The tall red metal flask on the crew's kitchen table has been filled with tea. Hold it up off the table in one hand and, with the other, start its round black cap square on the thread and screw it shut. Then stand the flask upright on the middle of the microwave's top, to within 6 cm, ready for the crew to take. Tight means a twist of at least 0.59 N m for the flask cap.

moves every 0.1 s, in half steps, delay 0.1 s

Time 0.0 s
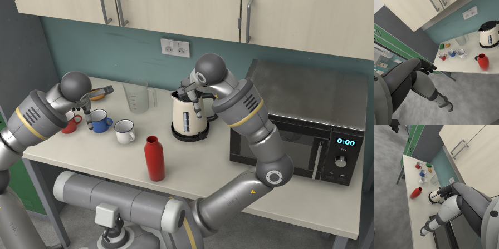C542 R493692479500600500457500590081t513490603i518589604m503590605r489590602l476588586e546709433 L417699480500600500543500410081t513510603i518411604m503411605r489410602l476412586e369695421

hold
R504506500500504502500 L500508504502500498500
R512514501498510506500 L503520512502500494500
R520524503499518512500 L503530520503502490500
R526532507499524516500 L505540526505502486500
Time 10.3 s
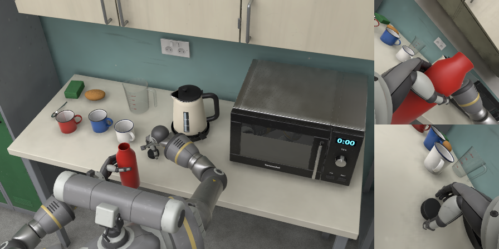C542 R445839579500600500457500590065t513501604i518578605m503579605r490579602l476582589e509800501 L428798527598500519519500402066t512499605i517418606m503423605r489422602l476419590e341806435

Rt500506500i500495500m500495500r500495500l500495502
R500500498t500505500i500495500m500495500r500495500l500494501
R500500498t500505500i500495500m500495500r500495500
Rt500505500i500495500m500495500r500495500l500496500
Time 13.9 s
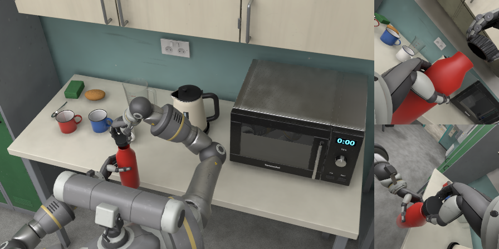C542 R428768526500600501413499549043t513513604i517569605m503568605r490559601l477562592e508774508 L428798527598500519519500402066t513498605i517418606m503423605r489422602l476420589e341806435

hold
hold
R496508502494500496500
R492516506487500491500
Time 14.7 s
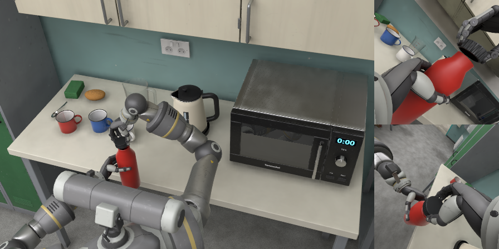C542 R426772528509599487413514548043t513513604i517569605m503568605r490560602l477562592e505774509 L428798527598500519519500402066t512498605i517418606m503423605r489422602l476420590e341806435

R496508500495500488500e490486503
R500504500498500496500r500498500e502488500
R508502494e516492497
R511502489502500504500e524496495
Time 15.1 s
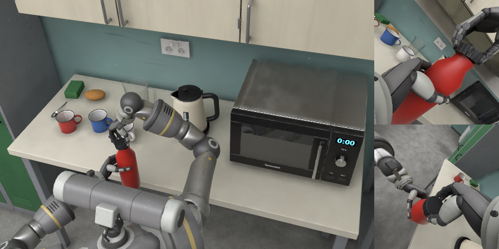C542 R426774528515597483415521548043t512513604i517569605m503568605r489560602l477562592e503770510 L428798527598500519519500402066t512499605i517418606m503423605r489422602l476420590e341806435

R510502495504500506500r500499500e526500493
R510502501504500508500
R506504500507500514500
R502508496509500520500
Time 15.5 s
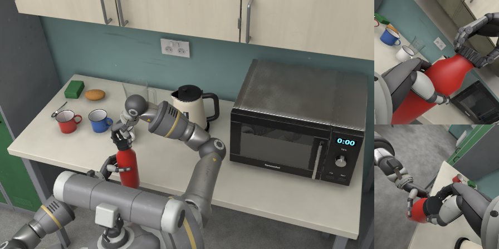C542 R428775527510599487414515548043t512514604i518569605m503568605r489560602l477562592e508770509 L428798527598500519519500402065t512499605i518418606m503423605r489422602l477420590e341806435

R500508496509502518500
R502508498509502514500
R500510500505500510500
R498510500
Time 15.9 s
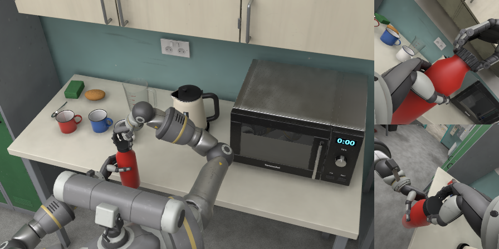C542 R428777527498600493413501549043t512513604i518569605m503568605r489560602l477562592e515774506 L428798527598500519519500402066t512499605i518418606m503423605r489422602l476420590e341806435

R500506500
R500504500502500500500
hold
hold
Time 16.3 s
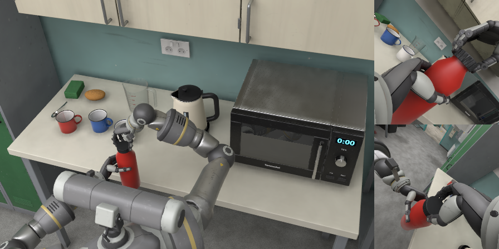C542 R428778527496600494413499549043t512513604i518569605m504568605r489560602l477562592e516775506 L428798527598500519519500402066t512499605i517418606m503423605r489422602l476420590e341806435

R500502498498522500500
R500500498498548498500t505542483
R500500498500570498500
R500502498500586498500
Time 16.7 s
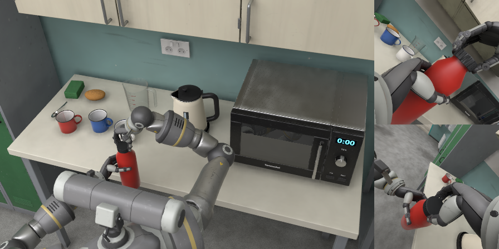C542 R428777527496600495427501569043t511513604i518569605m504568605r489560602l477562592e516774506 L428798527598500519519500402066t512499605i517418606m503423605r489422602l476420590e341806435

R500504498498598498500e459470516
R498504498498602498500e453440517
R498502498500600498500e451420513
R498502498500596498500e446422509
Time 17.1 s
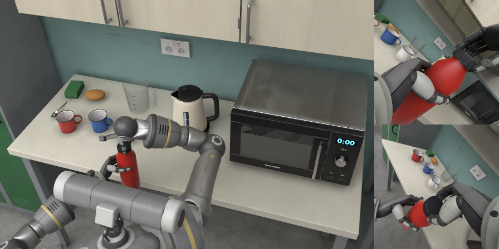C542 R427778527494600498492501600043t511513604i518569605m504568605r489560602l477562592e508766509 L428798527598500519519500402066t512499605i517418606m503423605r489422602l476420590e341806435

R498502498498594498500t507542483e446400497 Lt504453489i500519502m500513499
R498502498498594498500e445380485
R500500498500598498500e439384475
R500504498498604498500e430402470
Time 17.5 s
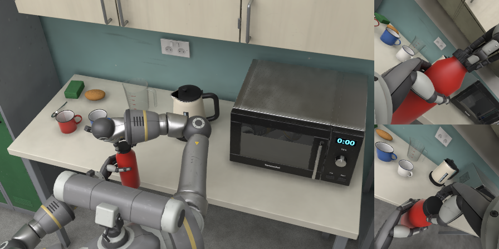C542 R427778527495600502552501585043t512513604i518569605m504568605r489560602l477562592e496743508 L428798527598500519519500402066t512499605i517418606m503423606r489422602l476420590e341806435

R500502500498606500500e428426470
R500502500500606500500e432446472
R500504500500606498500e437462475
R498504500498606498500e445480483
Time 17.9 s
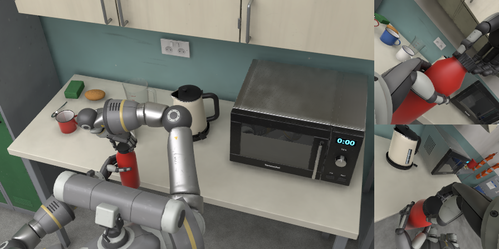C542 R427778527498600504598501522043t513513605i518569605m504568605r489560602l477562592e481726502 L428798527598500519519500402066t512499605i517418606m502423606r489422602l476420590e341806435

R498504500498606498500e459494490
R502502500500604498500
R502502498500604498500e492512506
R500504500498606500500
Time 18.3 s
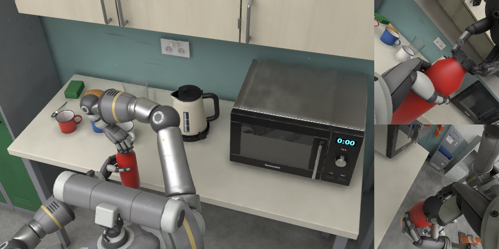C542 R427778527503600503577500436043t513513605i518569605m504568605r489560602l477562592e471724500 L428798527598500519519500402066t512499605i517418606m503423606r489422602l476420590e341806435

R500504500498606500500
R502504500498604498500e553520517
R504502500498602498500e575524518
R502502498498600498500e589524513
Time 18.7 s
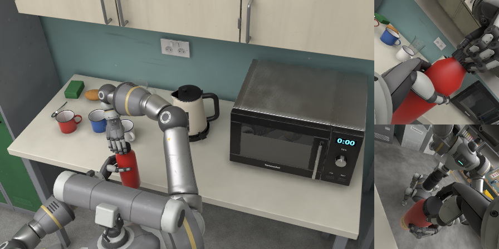C542 R427778527505600499507499400043t513513605i518569605m504568605r489560602l477562592e477727502 L428798527598500519519500402066t512499605i517418606m503423606r489422602l476420590e341806435

R502502498498590500500e587520507
R502502498500576500500 L500496500500500500500
R500502498500562500500t513542483i498474493m499483495r501493498e560512499 Lt505453489l500505502
R500502500498550500500t518542483
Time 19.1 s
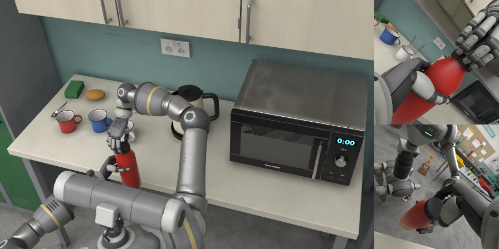C542 R428778527504600496447499415042t502514603i520566605m505569606r489563603l477562592e495730503 L428798527598500518518500402066t512499605i516418606m502423606r489422602l476420590e341805435

R500504502498544500500
R500500502500544498500t523543482m498482495
R500500500502540498500t525544482
R502502500502532500500e534508494 Lt502453489
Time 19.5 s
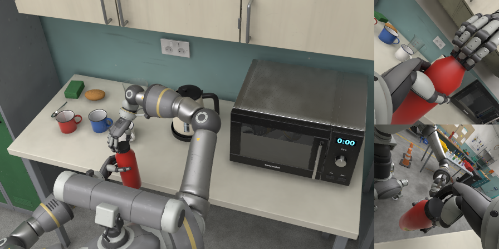C542 R427778527503600494424498435041t499513602i521564605m505569605r489563603l477562592e504731502 L428798527599499517517500401066t514498605i516417606m502423606r489423602l475421591e340803436

R502504502500524500500
hold
Lt501454489i502520502r501507500
hold
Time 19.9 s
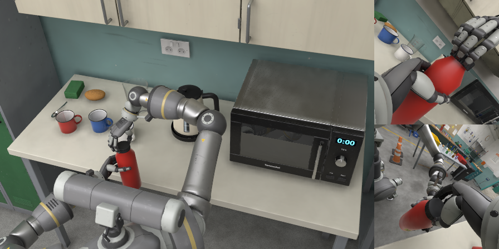C542 R428778527502600493417498444041t498513603i521564605m506568605r489563603l477562592e508732501 L428798527599499516516499401066t514498605i516417606m502423606r489423602l475421591e340802436

hold
R500502504502522498500 Lt500454489l501504501
R500502502502536498500
R502502500502528500500
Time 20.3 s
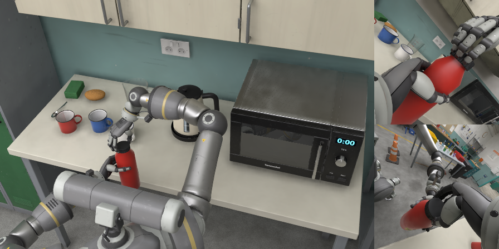C542 R427778527502600493413498451041t500513603i521564605m506568605r489563602l477562592e509731501 L428798527599499516516500401063t513496604i517417606m502424606r489423602l476420590e340802436

Rt525545481i495477493m497482495r500493498 Lt500458490i501521502m502512498r501508500l501505502
hold
hold
R502500502t520537489i498482496m499487497r501495499 L498498500
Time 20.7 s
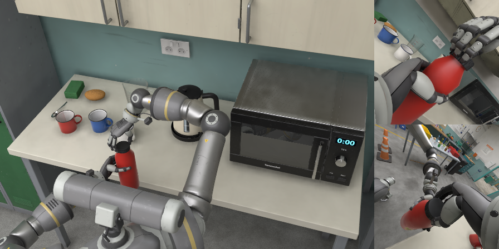C542 R427778527501600493410497456042t500513603i519564605m504568605r488563602l477562592e511731500 L428798527599500516516500401061t513494604i517418606m502425606r489423603l476419589e340802436

R502498504t508513499i499494499m500495499r501498500
Rt500499500i501500500m501500500r501500500
Ri500501500m500501500r500501500l500501500
Rt501499500l500502500
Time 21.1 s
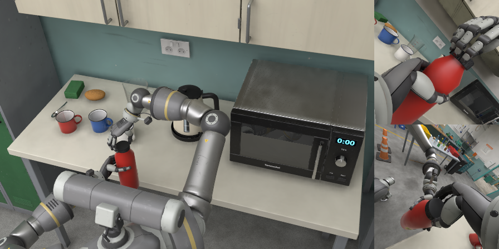C542 R427778527501600493410498457044t499511603i520565605m505570605r489565602l477562592e511731500 L428798527599500517517500401061t514495604i517418606m502425606r489423603l476419590e340803436

R502494500502504498500t501500500i499501500m499500500
R502474500t501497500i499503500m499502500r500502500l500504500
R502456502500502500500t505494500i498507500m499506500r501505500l500507500
R506450508492508504500t509491501i498511500m499510500r501510499l500510500
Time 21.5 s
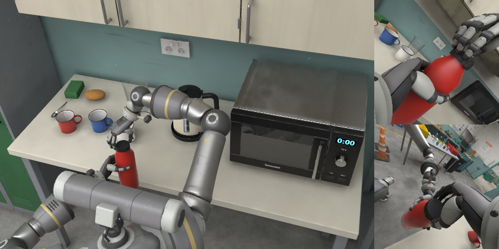C542 R427774527501600493409498459049t500509603i520568605m505572605r489567602l477565592e511730499 L428797527598500518518500402061t514495604i517418606m503425606r489424603l476420590e341805435

R513456515482516509500t510492501i498512500m499511500r501511500l501509500 L502500502t498458490l500506502
R517470521477522513500t508492501i499511500m499511500r500511500l501508499 L519504513502500500500
R519482521477524513500t505492501i499508500m499509500r500509500l501507498 L537508524502502500500
R519488521477524513500t503491500i500508499r500510500l500509496 L556510537502502500500
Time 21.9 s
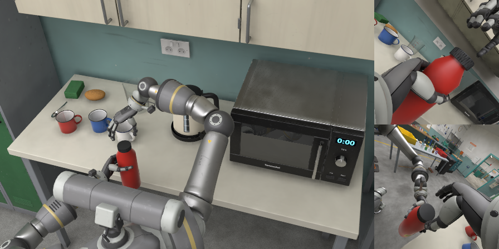C542 R430766530492598480405487473072t510500604i518582605m504585606r489580602l477577591e514730498 L431799529598500518518500402061t512495604i517418606m503425606r489423602l476420590e343806436

R519488523475524513500t502491499r500509500 L567512544502502500500
R523490523475524513500t501494499i500503499l499507497 L573516548502504500500
R523492521475524513500l499505497 L571514550504504500500
R523494519475524513500 L564512543
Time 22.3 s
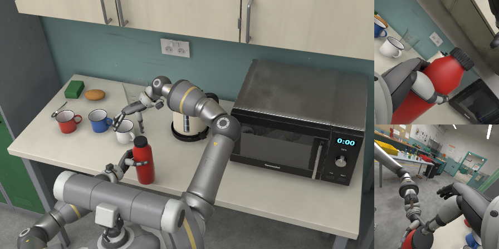C542 R434763535477591465404473495081t513490603i518589604m503589606r489590602l477585587e519735498 L446802539599499515515502401061t512495604i517418606m503425606r489423602l476420590e355807447

R523496519477524513500 L554510535502502500500
R525498519477524513500 L539512526
R527500519475524515500 L525514519
R527502519475524515500 L515518509500500500500
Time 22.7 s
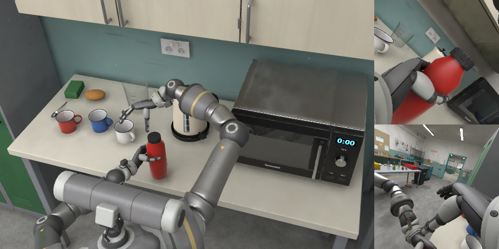C542 R439762539460580455408464519081t513489603i518589604m503589606r489590602l476588585e526740497 L457805546599498514514504401061t512495604i517418606m503425606r489423602l476420590e367803456

R527504519477524513500 L508518506
R529508516477524513500 L502520502
R527510515477522513500 L500518500
R516506507486514507500 L500510500500500502500
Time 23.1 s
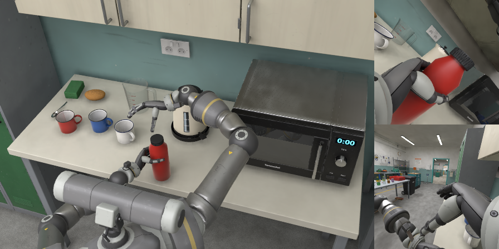C542 R445763543443565450418460542081t513489603i518589604m503589606r489590602l476588585e533746494 L458809547599498514514504401061t512495604i517418606m503425606r489423602l476420590e371803457

R504502502
R500498500500500500500
hold
R502502502498502502500 L500502500t499468495i501516502m501509498r501506500l500505502
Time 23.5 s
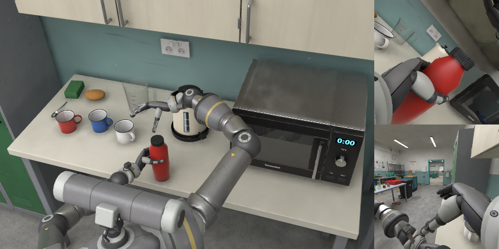C542 R446764543440562450421461547081t513489603i518589604m503589606r489590602l476588585e535748492 L458810547599499514514504401061t512495604i517418606m503425606r489423602l476420590e371803457

R512508505490512507500 Lt499489500i500505501m500503500r500502500l500501501
R525514511481520511500 L500500498t499500500i499500500m500499500r500499500l500499500
R533520512475524513500 Lt499500500i500499500
R533526512475524513500 L498500500t499500500m500499500r500499500
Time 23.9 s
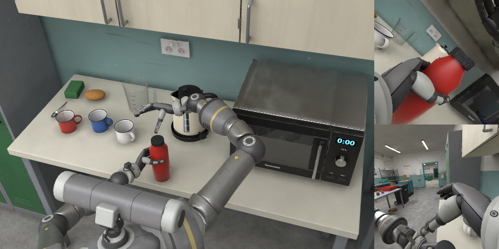C542 R450766545431553451429461559081t513489603i518589604m503589606r489590602l476588585e539751490 L458810547599499514514504401065t513497604i517416605m503423606r489422602l476418589e371803457

R533530510475524513500 Li500500501m500499500r500499500l500499500
R535534510477524513500 L496500500t499501500i500499500m500497500r500497500l500498499
R534538508477524513500 L494500498t499506500i500498500m500493500r500493500l500495497
R534542506475524513500 L492500498t499512499i500498499m500490499r500490500
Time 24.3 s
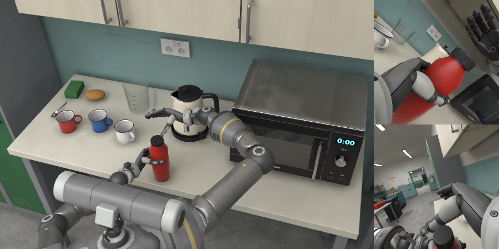C542 R456771547419538456443467575081t513489603i518589604m503589606r489590602l476588585e546758485 L458810547599499514514504401069t513499604i517413605m503422606r489421603l476418589e371803457

R534548504475524515500 L480498497t499515497i500497499m501490499r500491500l500493496
R536552504475524515500 L466496496t500508498i500498499l499495497
R536558502477524513500 L454496493t501502500
R536562500477524513500 L447496491
